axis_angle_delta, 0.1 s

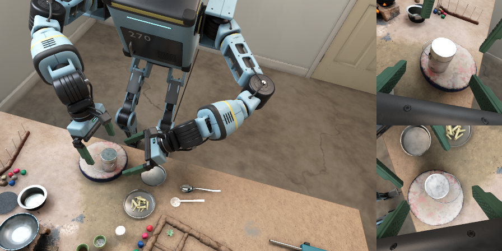R 653 10 122, 4 33 -94, 99 -11 1, 110. L 637 89 83, 26 -79 -55, -95 -32 1, 110. Camera 1132 264 814, -69 -2 -73, -20 96 17

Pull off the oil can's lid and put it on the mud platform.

right position: 0.3 0.2 -0.2; rotation: 0.24 -0.03 -0.97 2.1
left position: 0.2 -0.3 -0.3; rotation: -0.42 -0.62 -0.67 1.5
